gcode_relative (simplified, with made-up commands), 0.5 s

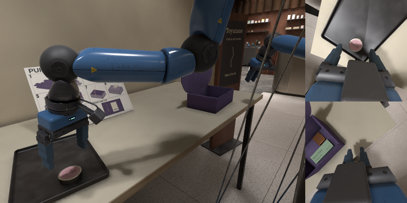R 451 -231 138, 47 0 -89, 0 -100 0, 24. L 80 654 86, 14 15 -98, 73 -69 0, 84. Base. Camera -346 533 335, 92 -23 -31, -25 -97 -3

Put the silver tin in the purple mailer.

T2 G91 G1 X1.1 Y1.0 Z-47.8 A-0.3 B-0.3 C0.2 S84.2
